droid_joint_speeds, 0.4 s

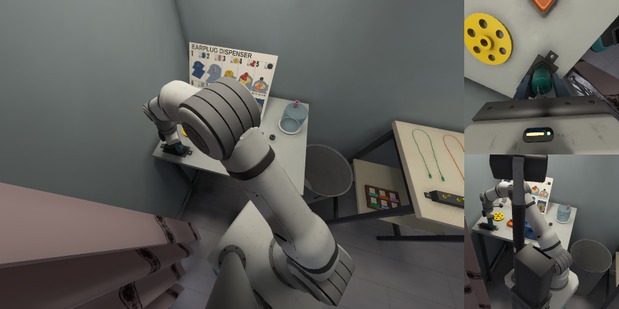R joints -86 44 84 0 52 114, 108 618 52, 0 0 -100, -47 -88 0, 44. Torso joints 443. Camera -26 191 656, 37 30 -88, 63 -78 0

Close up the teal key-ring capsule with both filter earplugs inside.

[0.00, -0.01, 0.00, 0.00, 0.00, -2.21, 0.60, 0.000]
